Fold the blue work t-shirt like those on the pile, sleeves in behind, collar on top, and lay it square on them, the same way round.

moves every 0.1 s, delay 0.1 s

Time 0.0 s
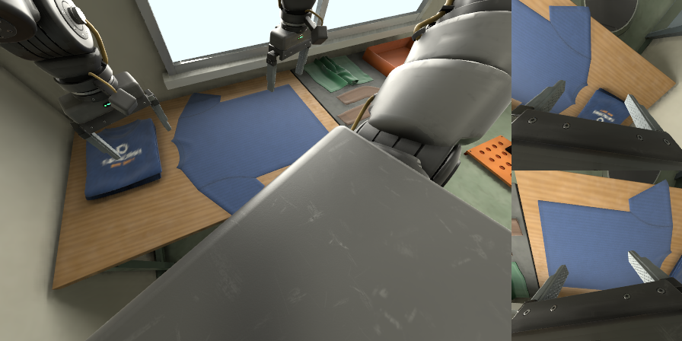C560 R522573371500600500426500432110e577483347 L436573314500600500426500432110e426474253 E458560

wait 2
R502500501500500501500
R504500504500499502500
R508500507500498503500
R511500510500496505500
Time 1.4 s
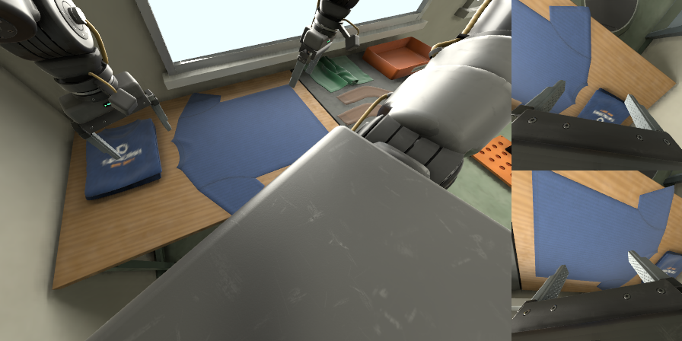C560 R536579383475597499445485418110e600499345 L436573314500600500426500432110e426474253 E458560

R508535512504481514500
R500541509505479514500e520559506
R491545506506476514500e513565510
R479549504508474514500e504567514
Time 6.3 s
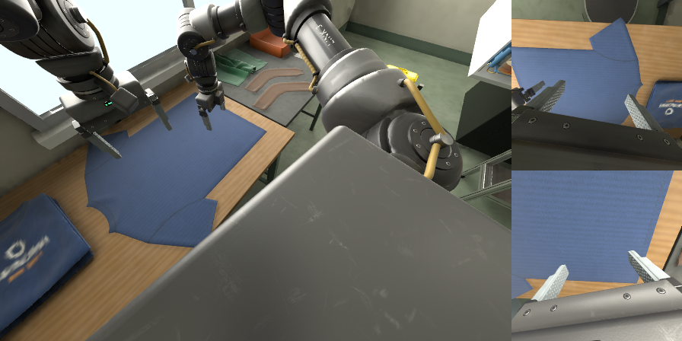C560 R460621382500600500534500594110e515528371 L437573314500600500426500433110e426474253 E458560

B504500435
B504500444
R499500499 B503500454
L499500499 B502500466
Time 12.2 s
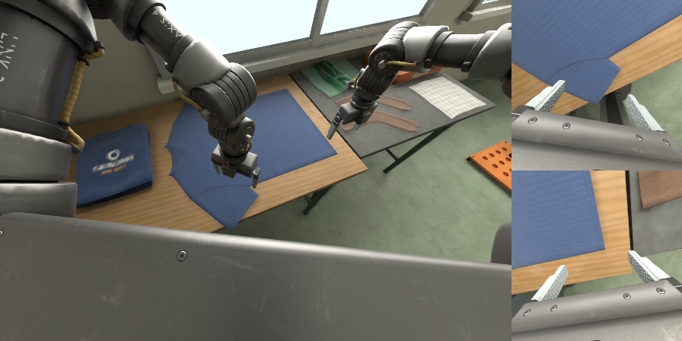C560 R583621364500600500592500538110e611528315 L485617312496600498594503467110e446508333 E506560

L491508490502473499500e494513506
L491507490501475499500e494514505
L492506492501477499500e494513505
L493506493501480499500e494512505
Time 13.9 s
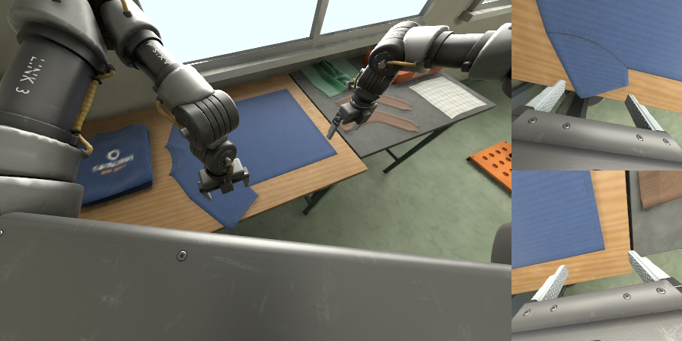C560 R583621364500600500592500538110e611528315 L478623305500600500592500538110e440519337 E506560

R499508499500500500491 L501507496500500500491
R499512498 L501511495
R499517497500500500482 L501515493500500500482
R498520496 L502519491
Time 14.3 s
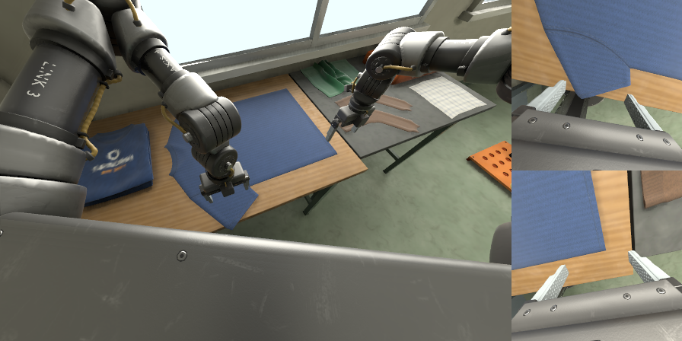C560 R582624364500600500592500538103e611529316 L479626303500600500592500538100e442521338 E506560

R498524496500500500485 L502521489500500500488
R498526496 L502523487
R498527495500500500490 L502524487500500500489
R498527495 L503525487
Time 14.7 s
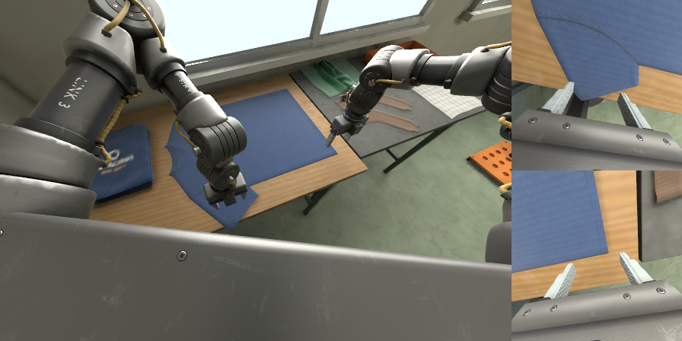C560 R582633362500600500592500538074e611535316 L479635299500600500592500538074e447530339 E506560

R498526495501500500490 L503524488500500500491
R498525496 L502523488
R498522496500500500494 L502520489501500500494
R498519497 L501518490
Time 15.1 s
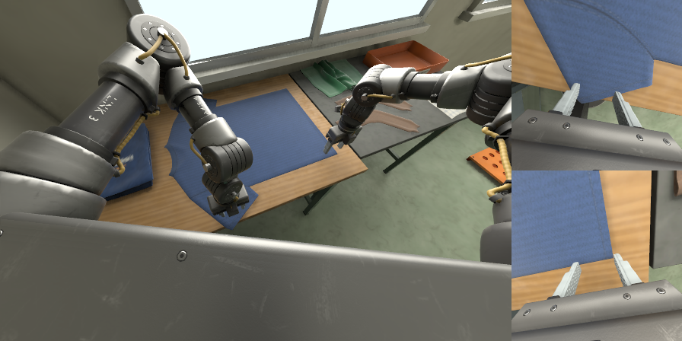C560 R581643360500600500592500538055e611542317 L480644294500600500592500538055e453541339 E506560

R498515498 L501513493
R499510498 L501510495
R500506499 L501506497
R500503499
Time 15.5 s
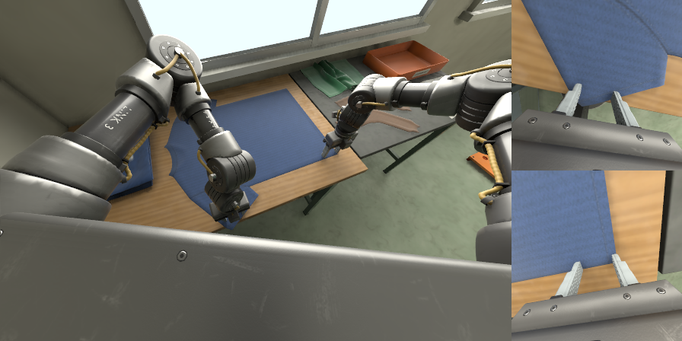C560 R580649359500600500592500538055e610546317 L481649292500600500592500538055e457548338 E506560

hold
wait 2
R499500500 L500501500
R499501500 L499502500
R498503500 L499504500
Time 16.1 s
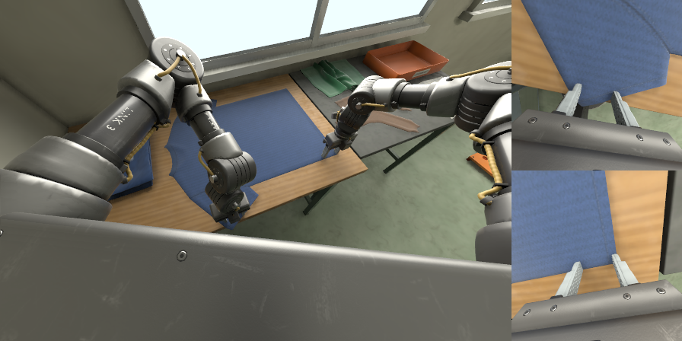C560 R580649359500600500592500538055e610547317 L481649292500600500592500538055e457549338 E506560

R498505501 L499504501
R498505501 L499504501500500500497
L499505501500500500490
R499504500 L499505501499500500497
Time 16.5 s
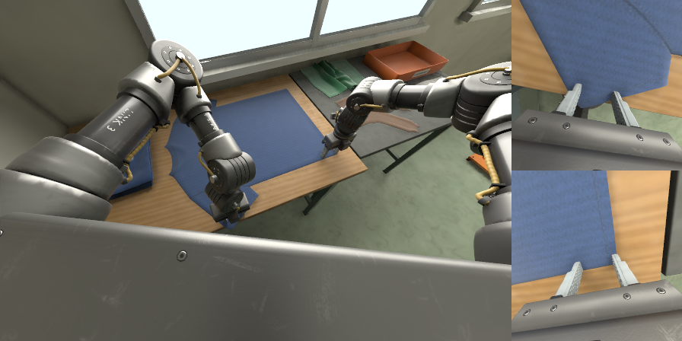C560 R580650360500600500592500538055e609548318 L481650292500600500592500538055e456550339 E506560

L499505501499500500508
hold
hold
R499504500
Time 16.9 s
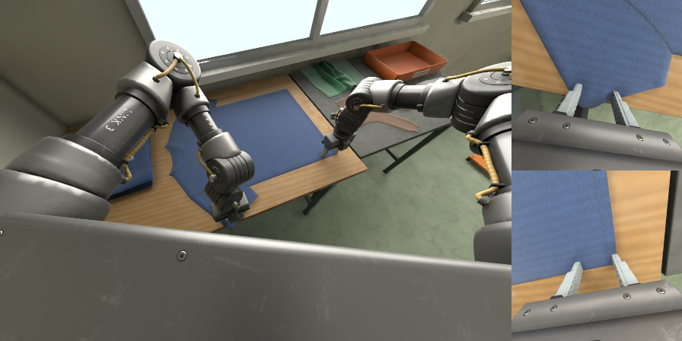C560 R580650360500600500592499538055e609548318 L481650292500600500592500538053e455550339 E506560

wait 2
R497504500500500501490 L499504501500500501492
R496503499500500501490 L499504501500500501490
R496503499499500500490 L500503501500500500490
R497503498499500500490 L499503501500500500490
R496502498499500500490 L499503501
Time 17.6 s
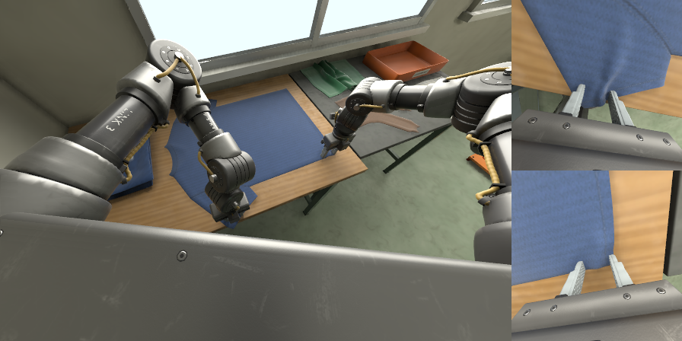C560 R579650360500600501592499538045e609547318 L481650292500600500592500538043e456550339 E506560

R497502497499500501490 L500503501500500501490
R497503497 L500503501500500501490
R497503498500500500491 L500503501500500500493
R496503498
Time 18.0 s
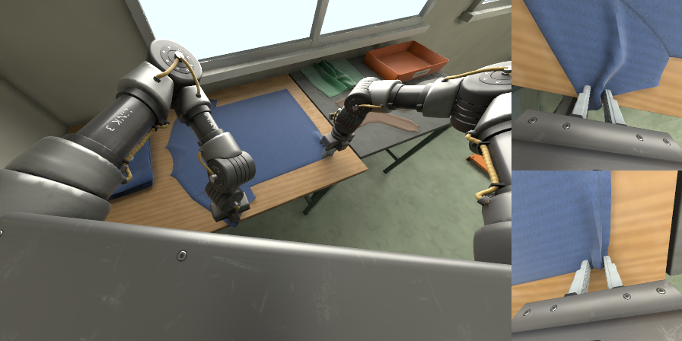C560 R578650359500600500592500538026e609547318 L481650292500600500592500538024e456550339 E506560

R496503498499500500494 L499503501500500500493
R496503498
R496503498499500500494 L500503501500500501494
R495503497500500500494 L500503501500500501494
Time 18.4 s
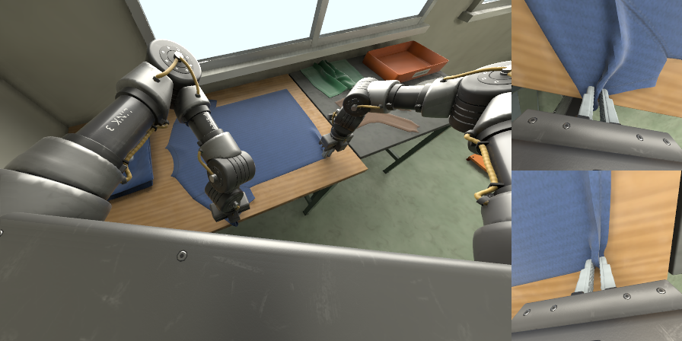C560 R577650359500600500593500538012e609548318 L481650292501600500592499538012e456550339 E506560

R495503497
hold
R498503499
hold
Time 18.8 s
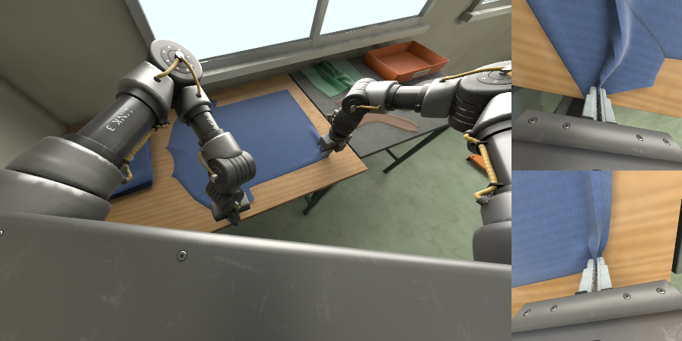C560 R575650358501600501593499538005e608548319 L481650292500600500593500538004e456550339 E506560

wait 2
R499500500 L499499502e500495501
R498497501 L498493504
R498493503 L497485507
R498488504 L496477508
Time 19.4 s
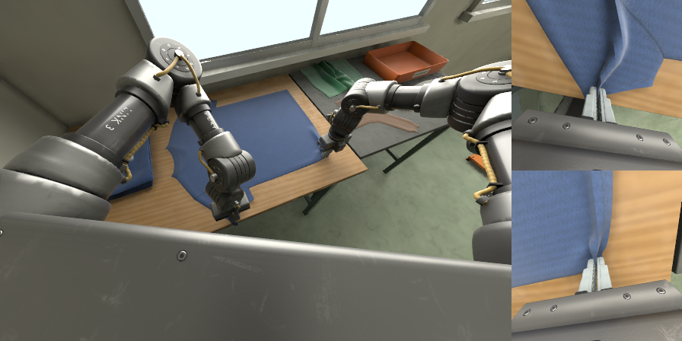C560 R575650358500600501593499538004e608548318 L481650293500600500592500538004e456549339 E506560

R498483506 L495470511
R498482506 L494467513
R497483507 L494467515
R498484508 L493469517
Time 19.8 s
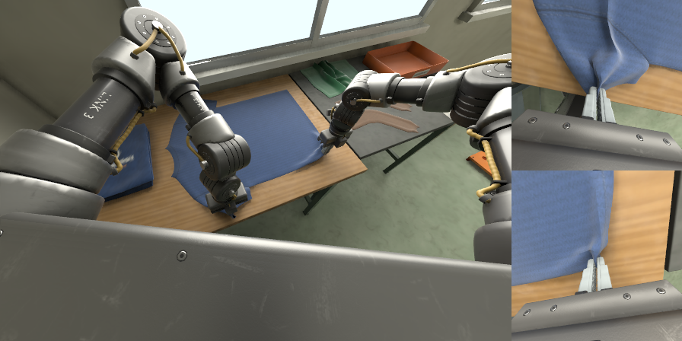C560 R574646360500600501593500538004e607544319 L479641296500600500592500538004e451537339 E506560

R497485510 L493471519
R496486510 L491471521
R495486512 L490471525e461467494
R494486514 L488470529e460468490
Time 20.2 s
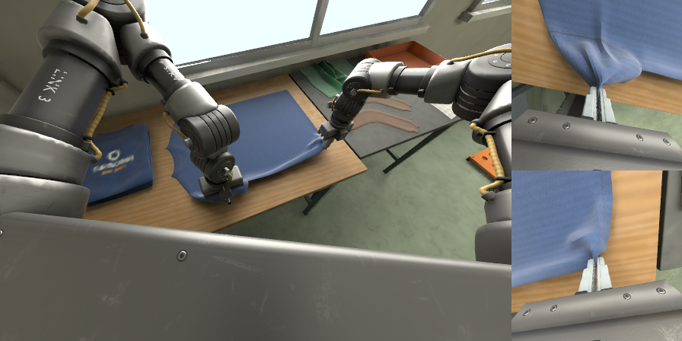C560 R573639364500600500592500538004e605541320 L476628304500600500592500538004e440524338 E506560

R493487515 L487472531e459472489
R493488516e483491506 L486474532e461477489
R494490516 L486480533e465484490
R494492516 L486485532e470489491
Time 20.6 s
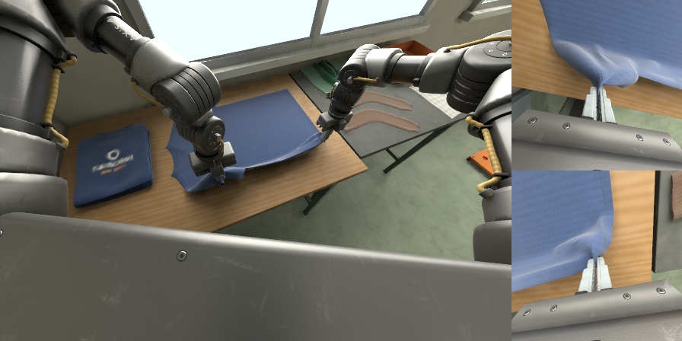C560 R571633369500600500592500538004e600537322 L472616315500600500593500538004e425512334 E506560

R494496515 L487490532e475494493
R494497515499500500500 L487493532499500500500e478498494
R494498516 L486496534
R493498517499500499500 L486497536499500499500
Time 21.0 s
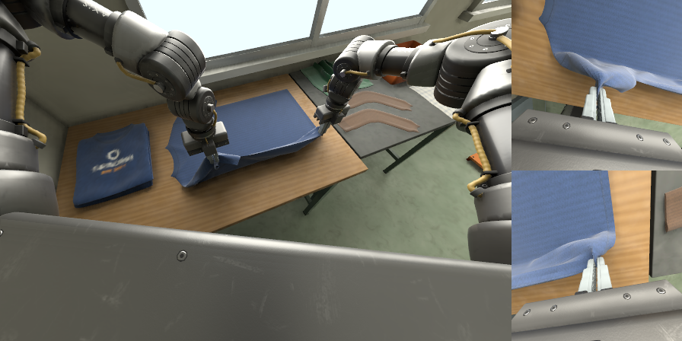C560 R568631375500600500593500538004e593537324 L466611328500600500593500538004e414509331 E506560

R493499517498500499500 L485497536499500499500
R493499516498500499500 L486497534498499499500
R494500515498500499500 L487498530
R495499513 L489498527499500500500
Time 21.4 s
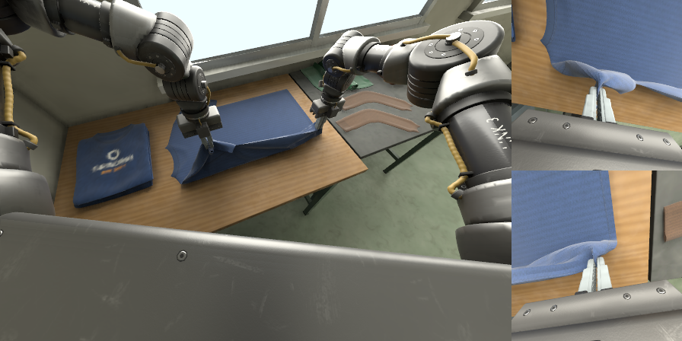C560 R566630381501600497593500538004e581539327 L461610341501600497592500538004e408511330 E506560

R496499509 L492499520499500500500
R498499506 L495499513
R500500503499500500500 L498499506
R499500501
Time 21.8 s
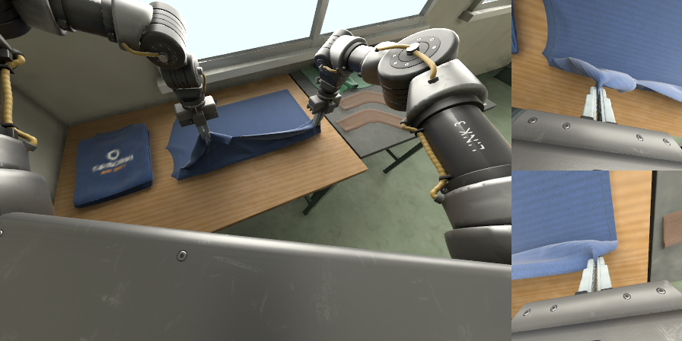C560 R564630385502600496593500538004e572542328 L457610349502600495592500538004e406512330 E506560

hold
R500500500
hold
hold
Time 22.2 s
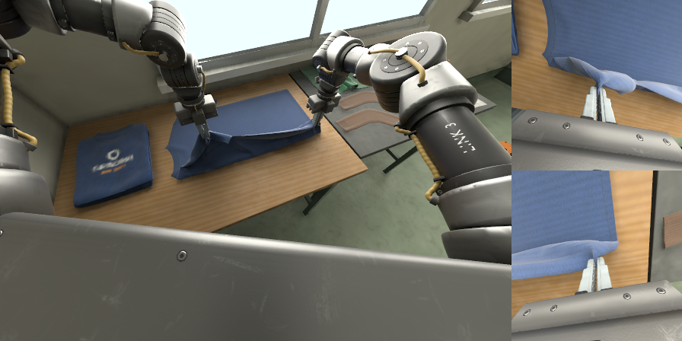C560 R564630386502600495593500538004e570543328 L457609350502600496592500538004e406512330 E506560

L500500500
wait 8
R500499499 L501500499
R501499497 L501500498500501500500 B501500500
R502500496 L502500497 B503500501
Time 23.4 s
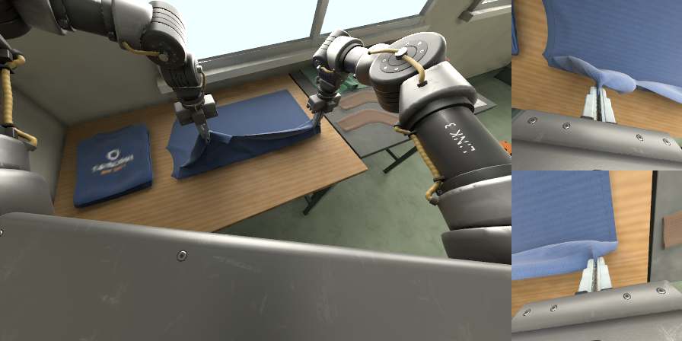C560 R564630386502600495593500538004e570543328 L457609350502600496592500539004e406512330 E506560

R502500495 L501500496 B505500503
R501500495 L501500496e500496499 B505500504
R501500493 L500500495 B506500505
R503500490500501500500 L501499493 B507500505
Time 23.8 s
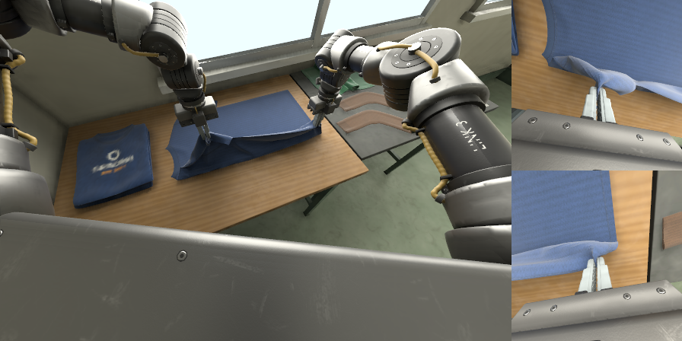C560 R564630384502600495593500538004e573541328 L458610349502600496593500538004e406512329 E506560

R504499488 L503499491500501500500 B509500506
R505500487500501500500 L504500491 B510500507
R505500486500501500500 L505500491500502500500 B511500508
R506500484 L505501490 B512500508
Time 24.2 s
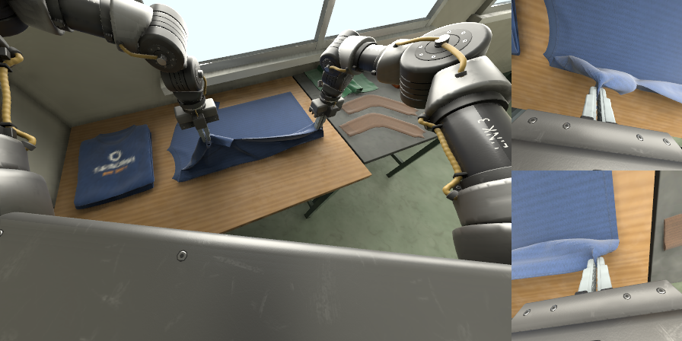C560 R566630380502600496593500537004e581539327 L459609346502600496593500537004e406511330 E506560

R507499483500502500500 L505500488 B513500508
R508499481 L506500487499502500500 B513500509
R509500481499502500500 L506500487 B514500510
R509500479499502500500 L506500486500502500500 B515500511
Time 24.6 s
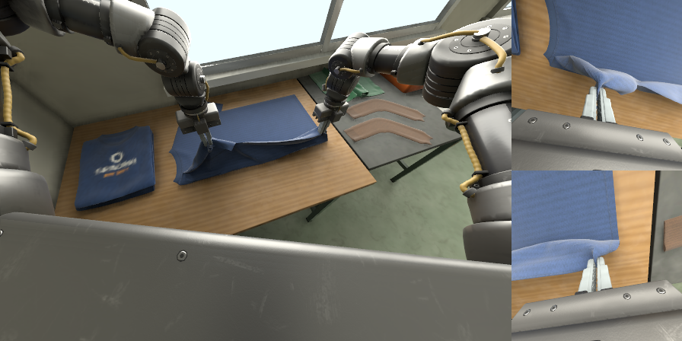C560 R568630374502600496594500535004e591537325 L461610342501600495594500535004e407511330 E506560

R509501479500502500500 L506500486500502500500 B516500511
R509501477500502500500 L507500486500502500500 B516500511
R510500476500502500500 L508499485500502500500 B516500511
R510499475500503500500 L508499484500502500500 B517500512
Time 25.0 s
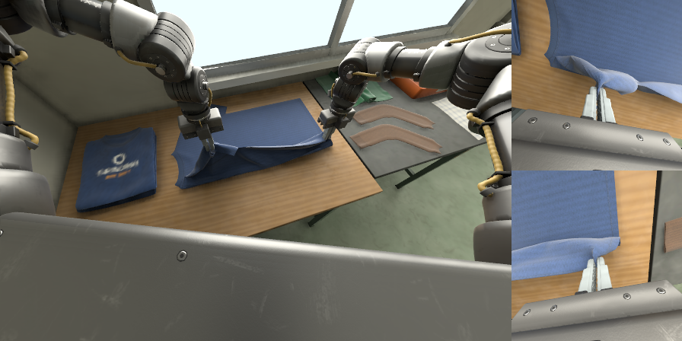C560 R572630366502600496595500533004e601536321 L463610336501600495595500532004e409511330 E506560

R510499475 L508499484500503499500 B517500512
R510500475499502501500 L508500485500503499500 B518500513
R510500474499502501500 L508500484500503500500e510496501 B518500513
R510500474499503500500 L508500484e512495501 B518500513
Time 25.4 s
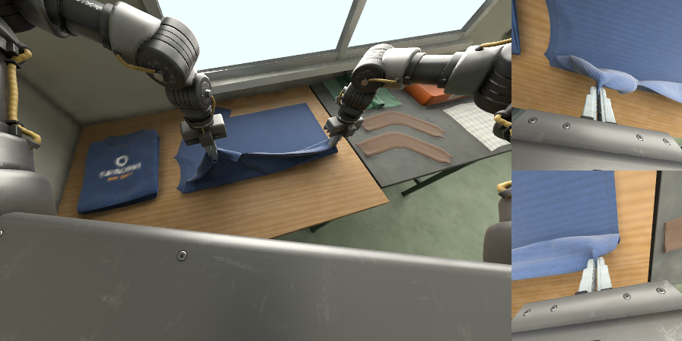C560 R576630356502600496595500530004e610535317 L466610330502600495596500529004e411510331 E506560

R511500474500503500500 L508500484500502500500 B518500512
R510499473500503500500 L508500483500503500500 B518500512
R510499473500503500500 L508500484499503500500 B517500512
R509500473 L508500483499503500500 B517500513
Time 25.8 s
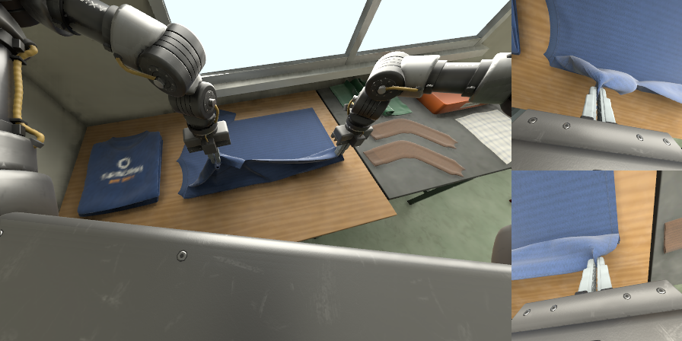C560 R580630346501600496597500526004e619535311 L469609324501600496596500526004e415509331 E506560

R509501474500502500500 L507500484500503500500 B517500512
R508500474499503500500 L506500484 B517500512
R509500475499503500500 L507500485500502500500 B517500511
R508500476500503500500 L507499485500502500500 B516500511
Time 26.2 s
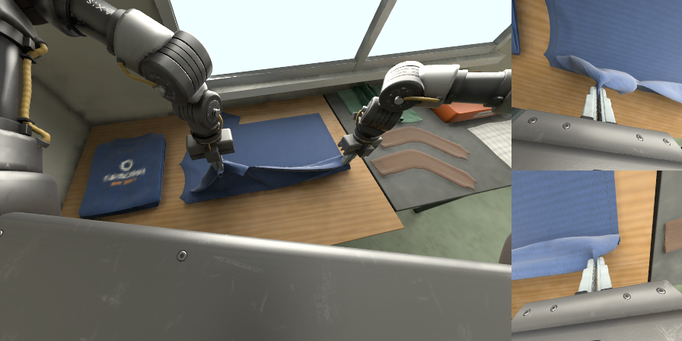C560 R583630336501600496597500523004e626535306 L472610318501600495597500522004e420508332 E506560

R508500477500502500500 L507499486500503500500 B515500510
R507500477500502500500 L506500487500503500500 B514500510
R507499478500502500500 L506500487 B514500509
R506500480500502500500 L505500488499502500500 B512500509
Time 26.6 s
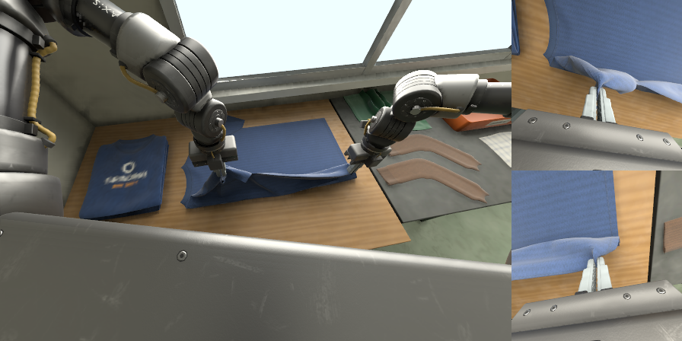C560 R586630327501600495598500519004e632536301 L475609313501600495598500519004e425508333 E506560

R506500481499502500500 L505499489500502500500 B512500508
R505500482499502500500e508498491 L504500490500502500500 B511500507
R505499484e508497491 L504500491500502500500 B510500506
R505499486500502500500e506498492 L504500492500502500500 B508500506
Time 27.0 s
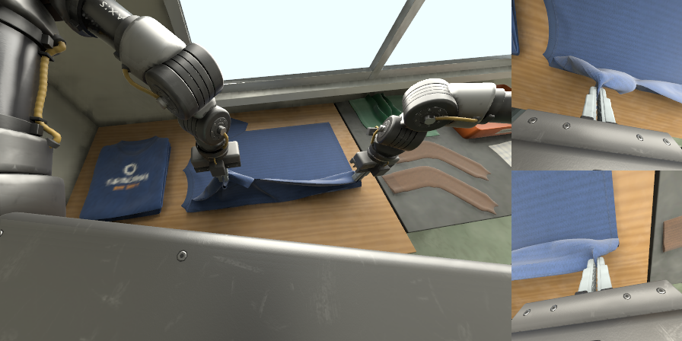C560 R589630319501600495599500517004e636536296 L477609308501600495599500517004e429507333 E506560

R504499487 L504499492 B508500506
R503500488 L503499493500501500500 B506500505
R503500490500501500500 L503500495500501500500 B505500503
R503500492 L502500497 B504500502
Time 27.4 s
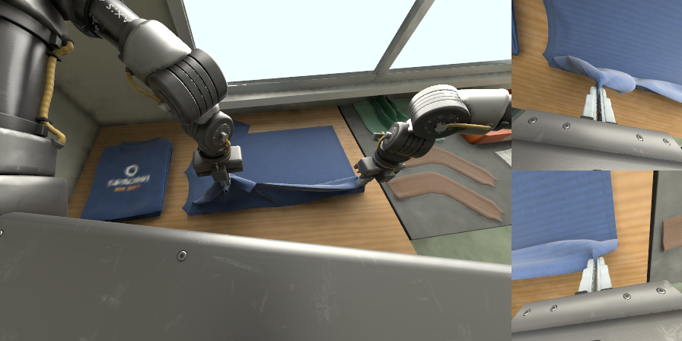C560 R590630314501600495599500515004e639536293 L478610305500600495599500515004e432507333 E506560

R503500493500501500500 L502500497500501500500 B503500502
R502500495 B502500501
R501500497500501500500 L501500499500501500500
R501499498 L501500500
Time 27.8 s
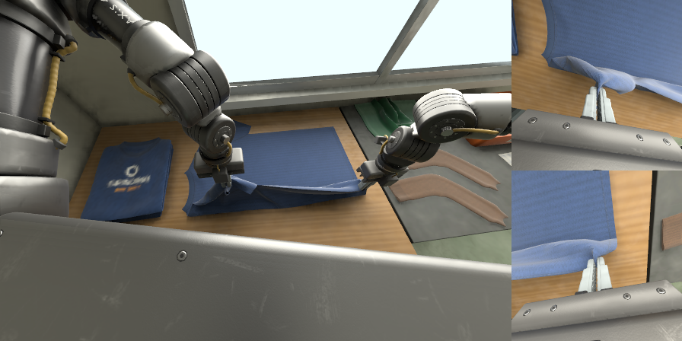C560 R592630312501600495599500514004e640536291 L479610304500600495599500514004e433507333 E506560

R501500499 L501500500
hold
hold
hold
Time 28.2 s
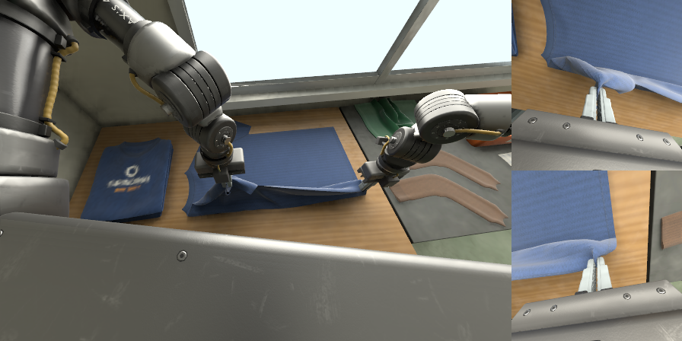C560 R592630311501600495599500513004e641536291 L480610305500600495599500513004e434508333 E506560

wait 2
R500501501499500500500 L499502502499500500500
R499502502497500500500 L499504505497500500500
R499503504495500499500 L498507510495500499500
R498505507493500499500 L498510514493500499500
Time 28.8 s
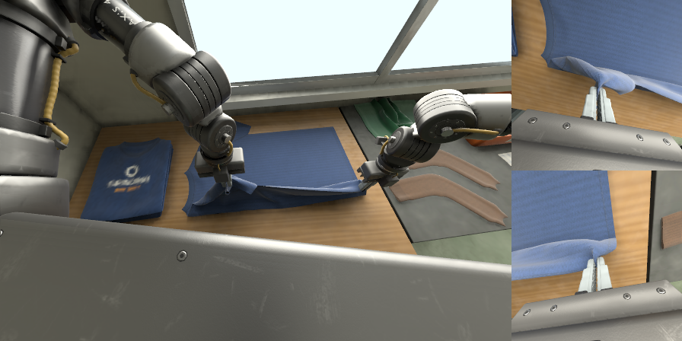C560 R592631312501600494599500513004e640537292 L479610305500600494599501513004e433509334 E506560

R498506508491500499500 L496513518491500499500
R497508509490500499500e481498521 L496515520490500499500
R498508509490500498500e478494523 L497517521490499498500
R498508509490499498500e477496523 L497518520490499498500
